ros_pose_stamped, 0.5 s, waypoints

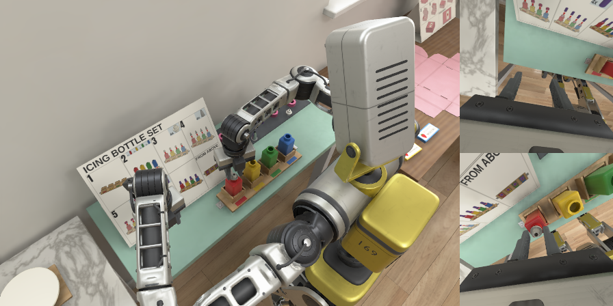R 344 99 133, 0 0 -100, -39 -92 0, 28. L 320 370 193, 1 0 -100, -5 -100 0, 57. Base. Camera -37 497 947, 43 -43 -79, -70 -71 0
right_pose: {position: {x: 0.3445, y: 0.0993, z: 0.1329}, orientation: {x: 0.980, y: -0.199, z: 0.002, w: 0.001}}
right_gripper: {position: 0.0277}
left_pose: {position: {x: 0.3204, y: 0.3702, z: 0.1931}, orientation: {x: -1.000, y: 0.024, z: -0.004, w: 0.002}}
left_gripper: {position: 0.0573}
base: {forward: 0.0000, left: 0.0000, turn_left: 0.000}

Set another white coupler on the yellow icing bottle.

right_pose: {position: {x: 0.3818, y: 0.0313, z: 0.1535}, orientation: {x: 0.980, y: -0.198, z: 0.003, w: 0.001}}
left_pose: {position: {x: 0.3205, y: 0.3694, z: 0.1932}, orientation: {x: -1.000, y: 0.028, z: -0.001, w: 0.002}}
base: {forward: 0.0000, left: 0.0000, turn_left: 0.001}
